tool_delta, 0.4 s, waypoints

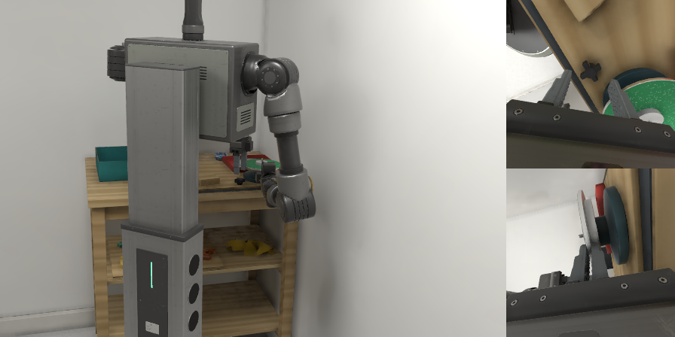R 67 585 2072, -11 0 99, 0 100 0, 6. L -28 581 2061, 0 100 0, 36 0 93, 58. Base. Camera 651, 1 27 96, 100 -4 0

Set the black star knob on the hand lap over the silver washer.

R500500500500500500494 L501500542500500500500 B500500500
